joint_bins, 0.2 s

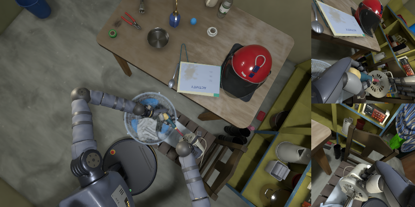R joints 98 -1 -112 81 -100 88 -27, 550 35 887, 9 23 -97, 40 -90 -17, 0, tips 16 45 123, 22 52 126, 5 47 122, -12 44 120, -27 50 109. L joints 35 75 -68 113 36 -2 128, 497 208 871, 20 -95 -23, -88 -28 38, 13, tips 25 -30 123, 23 -60 125, 5 -55 122, -10 -43 56, -22 -41 51. Torso joints 653. Camera 413 237 1897, 5 12 -99, 89 -45 -1

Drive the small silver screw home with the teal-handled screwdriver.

128 128 128 128 128 128 128 0 128 128 128 128 128 128 128 128 128 128 128 128 128 128 128 89 119 169 124 106 138 115 1 128 128 128 128 128 128 128 128 128 128 128 128 128 128 128 128
